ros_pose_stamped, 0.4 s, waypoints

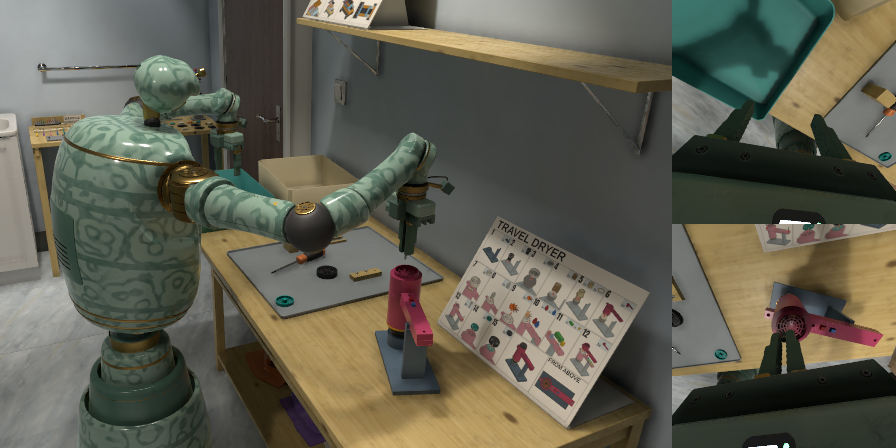R 442 -520 246, 0 1 -100, -8 -100 -1, 8. L 439 301 210, 0 0 -100, 19 -98 0, 80. Base. Camera -426 -1387 792, 57 73 -38, 80 -60 3
right_pose: {position: {x: 0.4422, y: -0.5195, z: 0.2464}, orientation: {x: -0.999, y: 0.041, z: 0.000, w: 0.003}}
right_gripper: {position: 0.0079}
left_pose: {position: {x: 0.4393, y: 0.3011, z: 0.2102}, orientation: {x: 0.996, y: 0.094, z: 0.000, w: 0.001}}
left_gripper: {position: 0.0800}
base: {forward: 0.0000, left: 0.0000, turn_left: 0.000}

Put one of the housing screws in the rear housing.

right_pose: {position: {x: 0.3558, y: -0.6619, z: 0.2349}, orientation: {x: -0.996, y: 0.086, z: -0.001, w: -0.001}}
right_gripper: {position: 0.0068}
left_pose: {position: {x: 0.4393, y: 0.3012, z: 0.2102}, orientation: {x: 0.996, y: 0.093, z: 0.001, w: 0.001}}
base: {forward: -0.0001, left: 0.0000, turn_left: 0.000}
